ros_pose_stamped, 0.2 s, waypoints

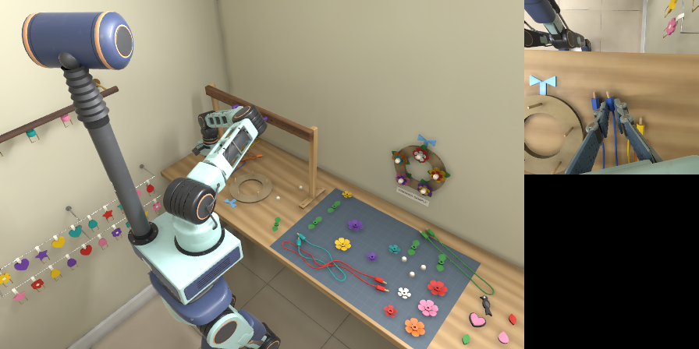R 384 429 32, -13 -4 -99, -32 95 1, 14. Base. Camera -315 -697 1123, 50 57 -65, 71 -70 -7
pose: {position: {x: 0.3843, y: 0.4287, z: 0.0325}, orientation: {x: 0.160, y: -0.985, z: 0.008, w: 0.068}}
gripper: {position: 0.0139}
base: {forward: 0.0000, left: 0.0000, turn_left: 0.000}

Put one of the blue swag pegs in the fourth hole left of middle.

pose: {position: {x: 0.3840, y: 0.4273, z: 0.0655}, orientation: {x: 0.130, y: -0.989, z: 0.006, w: 0.069}}
gripper: {position: 0.0000}
base: {forward: -0.0001, left: -0.0001, turn_left: 0.000}
